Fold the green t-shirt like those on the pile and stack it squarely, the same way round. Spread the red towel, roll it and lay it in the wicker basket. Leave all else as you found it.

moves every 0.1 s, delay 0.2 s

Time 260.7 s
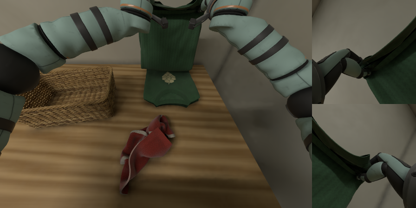C549 R543516385498547588500412547002t513527606i518541605m503542607e592545286 L491515384499547588501588453002t512472605i518457606m504458606e432527289 E500530

R501498516 L502498516
R501498516 L501499516501501500500
R501499515501500500500 L501499516
R502499515 L501499515501500500500
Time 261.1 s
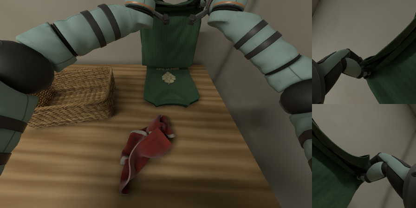C549 R544514392499545589499411545002t513527606i518541605m503543607e587544288 L492514391498546589501589454002t512472605i518457606m504458606e440528290 E500530

R502499515501500500500 L501500515
R501499514 L501501514
R501499512 L500500510501500500500
R500500507501500500500 L499499505
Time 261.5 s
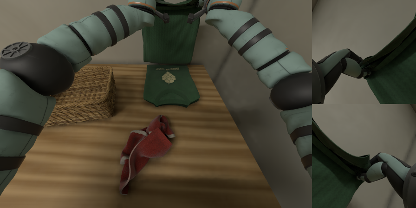C549 R545515400498545589499411545002t513527606i518541605m503543607e580542290 L493515400499545589501589455002t512472605i518457606m504458606e450529290 E500530

R500499502 L499499500e540508491
R500498499 Le527507493
Rt505540478
L496498495501499500500
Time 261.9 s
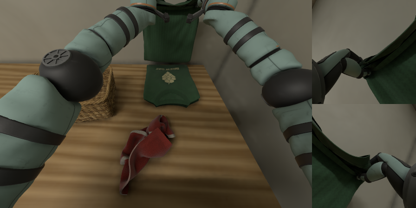C549 R545515405498544590499410544002t513527606i518541605m503543607e576541291 L494515405499544590500590456002t512472605i518457606m504458606e466531287 E500530

Re496498501 L495498495
L496499495
hold
hold
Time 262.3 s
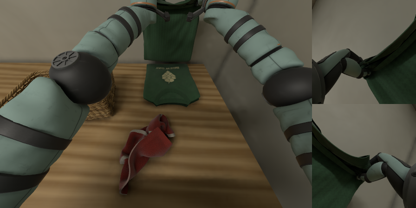C550 R545515405498544590499410544002t513527605i518542605m503543607e576540290 L494515404498544590500590456002t512472605i518457606m504458606e468531286 E500530

hold
hold
hold
hold
